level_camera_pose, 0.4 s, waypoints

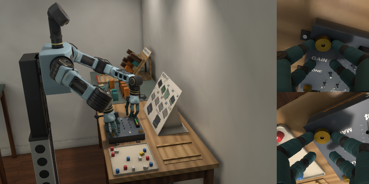R -172 840 1658, 20 98 -4, 23 0 97, 24, tips 19 -20 131, 19 20 131, -19 18 131, -19 -19 131. L -83 840 1907, -18 98 -9, 43 0 -90, 23, tips 18 20 131, 19 -19 131, -19 -19 131, -19 19 131. Base. Camera 902, -2 34 94, 100 4 0
R457710665520598496523500597024t500500500i500500500m500500500r500500500 L479710727482598491543500410023t500500500i500500500m500500500r500500500 B500500500

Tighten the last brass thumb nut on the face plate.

R457710665520598498513500599008t500504499i500496500m500494498r500505499 L479710726483598489553500415005t500493498i500513495m500512496r500488496
